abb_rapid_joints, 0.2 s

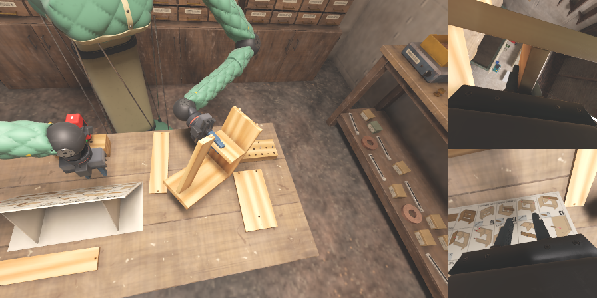R joints 75 63 -111 130 62 -69 94, 509 -278 150, 0 0 -100, 36 93 0, 40. L joints 25 39 -69 120 -54 -75 19, 669 108 215, 100 8 0, -3 34 94, 16. Torso joints 888. Base. Camera 950 -182 868, -35 39 -85, 58 80 13
T_ROB_R: MoveAbsJ [75.4,62.9,-110.7,129.5,61.5,-69.2,94.2], vmax, fine, tool0;
T_ROB_R: g_MoveTo 39.6;
T_ROB_L: MoveAbsJ [24.8,38.9,-69.2,119.6,-53.6,-75.4,19.2], vmax, fine, tool0;
T_ROB_L: g_MoveTo 15.6;
Set_torso [888.2];
Set_base [0.0,0.0,0.0];

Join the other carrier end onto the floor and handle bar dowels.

T_ROB_R: MoveAbsJ [75.4,63.0,-110.7,129.4,61.5,-69.1,94.1], vmax, fine, tool0;
T_ROB_L: MoveAbsJ [25.8,44.1,-67.6,120.2,-50.7,-60.5,35.0], vmax, fine, tool0;
T_ROB_L: g_MoveTo 0.0;
